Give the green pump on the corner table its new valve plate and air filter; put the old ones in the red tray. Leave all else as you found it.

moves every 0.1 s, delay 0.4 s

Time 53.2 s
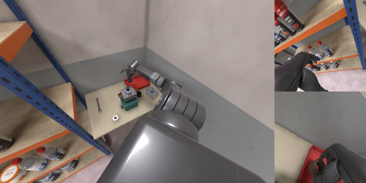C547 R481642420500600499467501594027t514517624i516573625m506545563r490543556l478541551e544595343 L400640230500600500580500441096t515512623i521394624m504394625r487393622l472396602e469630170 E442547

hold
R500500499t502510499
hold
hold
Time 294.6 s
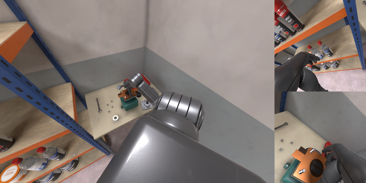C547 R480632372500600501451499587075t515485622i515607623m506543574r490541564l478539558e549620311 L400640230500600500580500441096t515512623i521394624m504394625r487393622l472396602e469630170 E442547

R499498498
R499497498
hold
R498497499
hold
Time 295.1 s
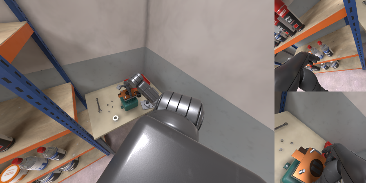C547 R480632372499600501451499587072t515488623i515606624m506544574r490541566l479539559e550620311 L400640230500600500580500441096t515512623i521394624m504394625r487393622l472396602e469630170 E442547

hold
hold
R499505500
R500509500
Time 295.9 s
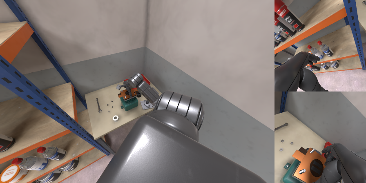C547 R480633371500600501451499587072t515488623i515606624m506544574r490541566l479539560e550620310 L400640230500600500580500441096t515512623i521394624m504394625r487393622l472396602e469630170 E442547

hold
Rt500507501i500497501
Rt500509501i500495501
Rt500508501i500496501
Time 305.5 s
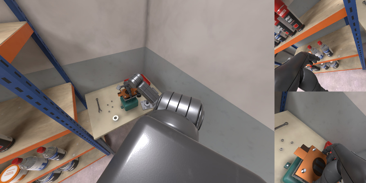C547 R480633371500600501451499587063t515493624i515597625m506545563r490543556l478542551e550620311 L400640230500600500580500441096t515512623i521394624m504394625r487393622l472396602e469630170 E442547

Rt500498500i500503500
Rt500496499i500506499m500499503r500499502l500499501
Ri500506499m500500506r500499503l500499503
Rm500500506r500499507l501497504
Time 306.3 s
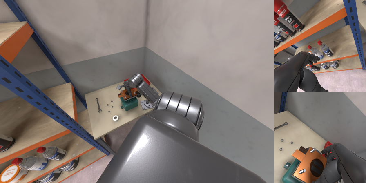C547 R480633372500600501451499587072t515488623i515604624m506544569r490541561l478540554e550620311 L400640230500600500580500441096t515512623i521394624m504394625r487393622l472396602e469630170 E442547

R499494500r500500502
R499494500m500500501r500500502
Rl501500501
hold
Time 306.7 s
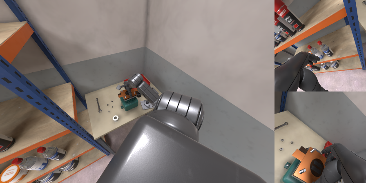C547 R480632372500600501451499587071t515488623i515604624m506543573r490540564l478539558e550620311 L400640230500600500580500441096t515512623i521394624m504394625r487393622l472396602e469630170 E442547

hold
R499504499501500500500l500500501
R499509499
R499512499
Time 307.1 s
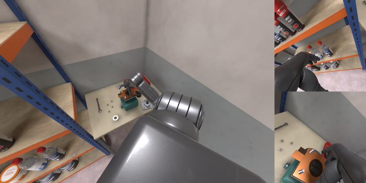C547 R480631372500600501451499587071t515488623i515604624m506543574r490540566l479539559e549620312 L400640230500600500580500441096t515512623i521394624m504394625r487393622l472396602e469630170 E442547

R498510499
R498506499
hold
R499500500
hold
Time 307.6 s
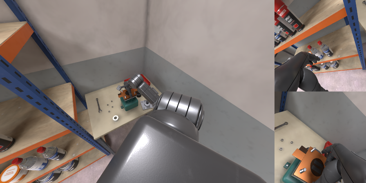C547 R480634372500600502451498587071t515488623i515604624m506543574r490540566l479539560e550620309 L400640230500600500580500441096t515512623i521394624m504394625r487393622l472396602e469630170 E442547

hold
Rt500504501i500495501
hold
Rt500504501i500498500
Rt500506502i500498501
Rt500513503i500492502m500500498r500500498l500501498
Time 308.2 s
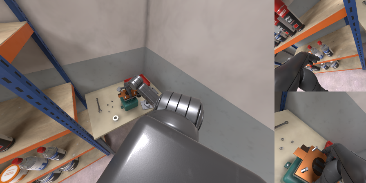C547 R480635372500600502451498587070t515489623i515603625m506543574r490540566l479539560e550621309 L400640230500600500580500441096t515512623i521394624m504394625r487393622l472396602e469630170 E442547

Rt500520504i500484503m500500497r500500497l501500497
Rt500520503i500481503m500500497l501500497
Ri501481503m500500497r500500497l501501497
Rm500500497r500500497l501500497
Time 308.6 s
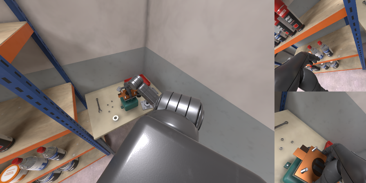C547 R480635372500600502451498587066t515492624i515600625m506543574r490540566l479539559e550621309 L400640230500600500580500441096t515512623i521394624m504394625r487393622l472396602e469630170 E442547

Ri501483503m500500497l500500498
Rm500500497r500500497l500500498
hold
Ri500482503m500500497r500501497l500501498
hold
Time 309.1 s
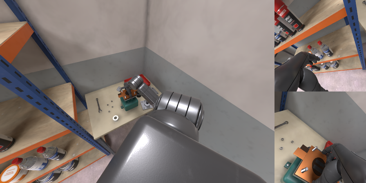C547 R480635372500600502451498587063t515493625i515599626m506543569r490540561l479539555e550621309 L400640230500600500580500441096t515512623i521394624m504394625r487393622l472396602e469630170 E442547

R499498500m500500497l500501498
R499495500m500501498r499501499
R499492500
R498490500
R498492500m500501499r500501499l500501499
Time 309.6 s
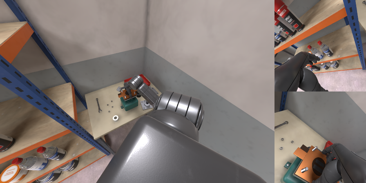C547 R480635372499600502451498587063t515494625i515600626m506543565r490541558l479540552e550621309 L400640230500600500580500441096t515512623i521394624m504394625r487393622l472396602e469630170 E442547

hold
Rt500517502r500501499
R498502502499500500500i501492501
hold
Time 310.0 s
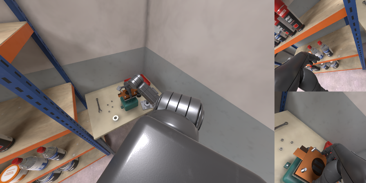C547 R480632371499600502451498587057t515496625i514591627m506545563r490542557l478541551e550620311 L400640231500600500580500441096t515512623i521394624m504394625r487393622l472396602e469630171 E442547

Rr500501500
R499500501500500500500
hold
hold
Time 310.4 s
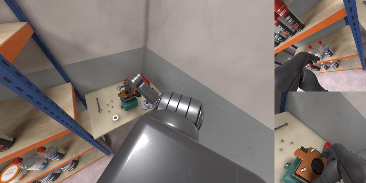C547 R480632372499600502451497587054t515498625i515587628m506545563r490543556l478542551e550620311 L400640231500600500580500441096t515512623i521394624m504394625r487393622l472396602e468630171 E442547

hold
hold
Rt500511502i501500500m500499501r500499501l500499501
Rt500501500i500510498m500499505r500500503l501499503
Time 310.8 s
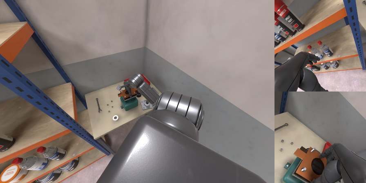C547 R480631371498600503451497587052t515498626i515585629m506545563r490543556l478542551e550620310 L400640231500600500580500441096t515512623i521394624m504394625r487393622l472396602e468630171 E442547

Rt500492498i500519496m500497508r500498508l501498507
Rt501490497i500521495m500499508r500498505l500498505
Rt500490497i500519494m500500506r500499503l500499502
Rt500495499i500507498m500501504r500500502l500500502
R499499499r500500502
Ri500501500
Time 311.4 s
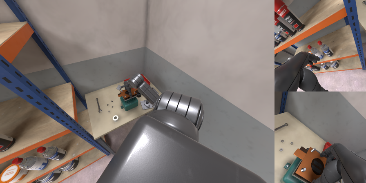C547 R480632371499600503451497587064t515492624i515599626m506542570r490541562l479540556e550620310 L400640231500600500580500441096t515512623i521394624m504394625r487393622l472396602e469630171 E442547

Rr500500502l500500502
hold
Rr500499501l501500501
R498499501r500499501
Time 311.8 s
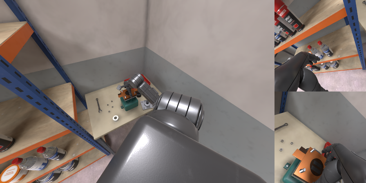C547 R480632371499600502451497587073t515487623i515606623m506543574r490541564l478540558e550620310 L400640230500600500580500441096t515512623i521394624m504394625r487393622l472396602e469630170 E442547

R498498502
R498497502
hold
hold
hold
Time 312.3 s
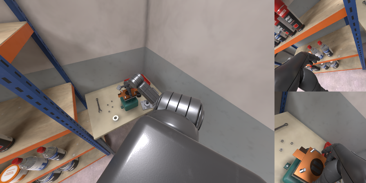C547 R480632371499600502451497587072t515487623i515605624m506543574r490540566l479540559e550620310 L400640230500600500580500441096t515512623i521394624m504394625r487393622l472396602e469630170 E442547

R499504500499501499500
R499510500
R499513499
R499511499
R499506499
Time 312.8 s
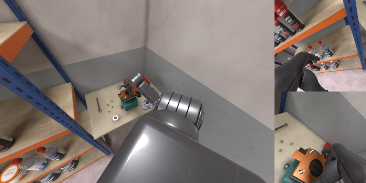C547 R480631372499600502451497587072t515487623i515605624m506543574r490540566l479540559e550620311 L400640230500600500580500441096t515512623i521394624m504394625r487393622l472396602e469630170 E442547

hold
hold
hold
Rt500507501i500495501
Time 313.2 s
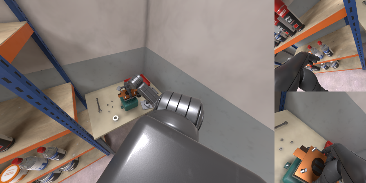C547 R480636372499600501452499588072t515487623i515605624m506543574r490540566l479540559e550621309 L400640230500600500580500441096t515512623i521394624m504394625r487393622l472396602e469630170 E442547

hold
Rt500506502i500499500
R499500500499500500500t500512504i500494502m500500499r500500499l500500499
Rt500519505i500487503m500500497r500500497l500500497
Rt500524504i500480503
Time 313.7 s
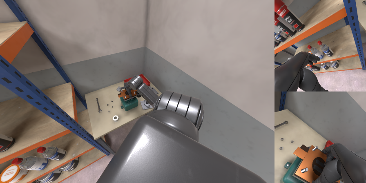C547 R480636372499600502452498588070t515488622i515602625m506543574r490540566l479540559e550621309 L400640230500600500580500441096t515512623i521394624m504394625r487393622l472396602e469630170 E442547

R498500500m500500497r500500497
Ri500480503m500500497r500500497l501500498
Rt501521503m500500497r500500497l501501498
Ri501481503m500500497r500500497l501501498
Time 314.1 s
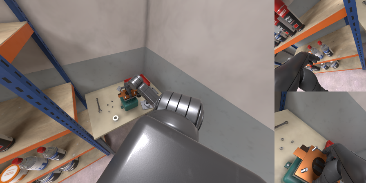C547 R480636372499600501452499588065t515492624i515600626m506544572r490540564l479540557e550621309 L400640231500600500580500441096t515512623i521394624m504394625r487393622l472396602e469630171 E442547

Rm500500497r500500497l500500498
hold
Rm500500497r500501497l500500498
hold
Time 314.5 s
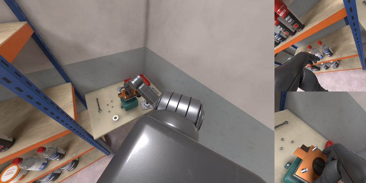C547 R480636372499600501452499588064t515493624i515600625m506544568r490540561l479540555e550621309 L400640231500600500580500441096t515512623i521394624m504394625r487393622l472396602e469630170 E442547

R499498500
R499495500m500501498r499501499l500501499
R499492500
R499489500
Rt500520503r500502499l500501499
hold
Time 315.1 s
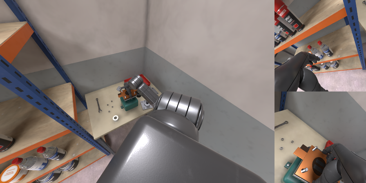C547 R480635372499600501452499588064t515493625i515600626m506544564r490541557l479541552e550621309 L400640230500600500580500441096t515512623i521394624m504394625r487393622l472396602e469630170 E442547

Rt500517502i500485502
hold
R499504500t501509500i500492501m500500501l500499501
R499500501500500500500t501511500i500491501
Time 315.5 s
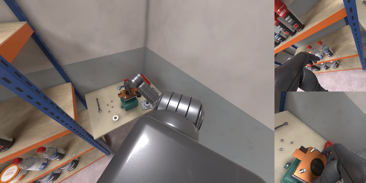C547 R480632372499600501452498588058t515497625i515594627m506545563r490542556l478542551e549620311 L400640231500600500580500441096t515512623i521394624m504394625r487393622l472396602e469630171 E442547

Ri500490501
Rt501512501m500500499l501500500
hold
Ri501491500
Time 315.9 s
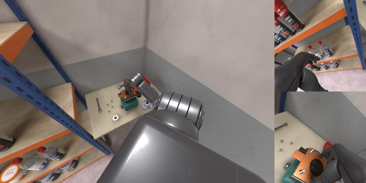C547 R480632372499600501452499588047t514504626i515588628m506545563r490543556l478542551e549620312 L400640231500600500580500441096t515512623i521394624m504394625r487393622l472396602e469630171 E442547

R499499500
hold
Rt501507499i500498500
hold
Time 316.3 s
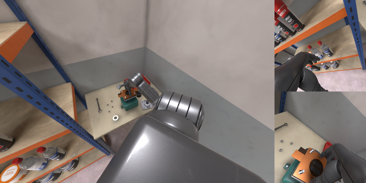C547 R480631372499600501452498588041t515507627i515582629m506545563r490543556l478541551e549620312 L400640231500600500580500441096t515512623i521394624m504394625r487393622l472396602e469630171 E442547

Ri500499500
Rt500496500i500506500m500500502r500499502l500500501
Rt499482499i499518498m500499507r500497504l500499503
Rt499472497i499526496m500498508r500498508l501498507
Rt500474496i500522496m500499508r500499505l500499504
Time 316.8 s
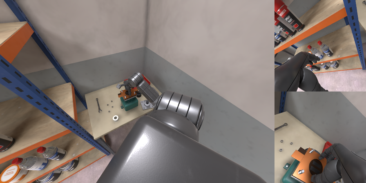C547 R480631372499600501452499588029t516517626i516577628m506545563r490543556l478541551e549620312 L400640231500600500580500441096t515512623i521394624m504394625r487393622l472396602e469630171 E442547

Rt500484496i500512497m500500506r500500503
Rt500495499r500500502l500500502
Rl501499503
Rr500500502
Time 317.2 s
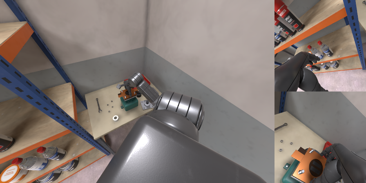C547 R480631372499600501452499588068t515490624i515603625m506543572r490541563l478540557e549620311 L400640230500600500580500441096t515512623i521394624m504394625r487393622l472396602e469630170 E442547

Rr500500502
hold
R499501499
R499503499500500499500
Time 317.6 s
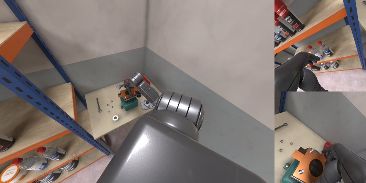C547 R480631372499600501452499588072t515488623i515605624m506543574r490540566l479539560e549620311 L400640230500600500580500441096t515512623i521394624m504394625r487393622l472396602e469630170 E442547

hold
R498500499
hold
hold
R499499500
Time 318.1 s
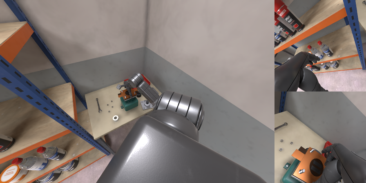C547 R480632372500600501452499588072t515488623i515605624m506543574r490540566l479539560e549620311 L400640230500600500580500441096t515512623i521394624m504394625r487393622l472396602e469630170 E442547

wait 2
R499503500
R498507499
R498509499
R498508499
R499505500
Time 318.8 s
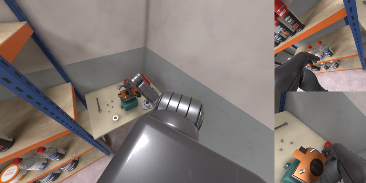C547 R480632372500600501452499588072t515488623i515605624m506543574r490540566l479539560e549620311 L400640230500600500580500441096t515512623i521394624m504394625r487393622l472396602e469630170 E442547

hold
hold
hold
Rt500503501i500497501
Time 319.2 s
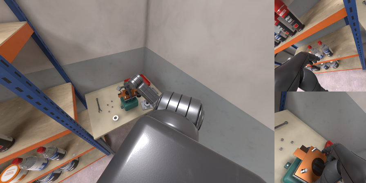C547 R480635372500600501452499588072t515488623i515605624m506543574r490540566l479539560e550621309 L400640230500600500580500441096t515512623i521394624m504394625r487393622l472396602e469630170 E442547

Rt500505501i500495501
hold
Rt500503501i500494501
Rt500508502i500492502m500500499r500500499l500500499
Rt500515503i500486503m500500497r500500497l500500498
Rt500522503i500480503l501500497
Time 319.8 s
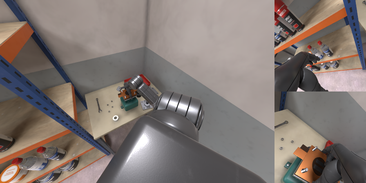C547 R480636372500600501452499588066t515491624i515601625m506543574r490540566l479539560e550621309 L400640230500600500580500441096t515512623i521394624m504394625r487393622l472396602e469630170 E442547

Rm500500497r500500497
Rt501521503i501480503m500500497r500500497l501501497
Rm500500497r500500497
Rm500500497r500500497l500500498
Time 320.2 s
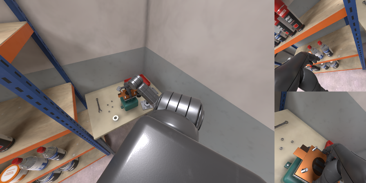C547 R480636372500600501452499588063t515493624i515599625m506543572r490540564l479539558e550621309 L400640230500600500580500441096t515512623i521394624m504394625r487393622l472396602e469630170 E442547

Rm500500497r500500497l500500498
hold
Rm500500497r500501497l500501498
R499499500
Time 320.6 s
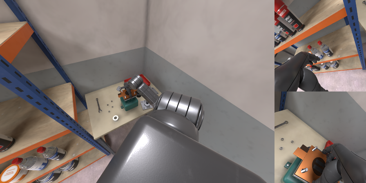C547 R480635372500600501452499588063t515493625i515599626m506543568r490540560l479540555e550621309 L400640230500600500580500441096t515512623i521394624m504394625r487393622l472396602e469630170 E442547

R499497500
R499493500m500501498r499501499l500501499
R498490500
R498490500
Rm500501499r500502499l500501499
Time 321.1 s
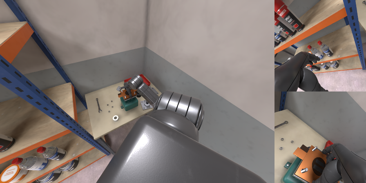C547 R480635372500600501452499588063t515493625i515599626m506543565r490541557l479540552e550621309 L400640230500600500580500441096t515512623i521394624m504394625r487393622l472396602e469630170 E442547

R499497499
R499502499500500500500t500512501i500492500
Rt500509500i500491500
Rt500510500i500490500
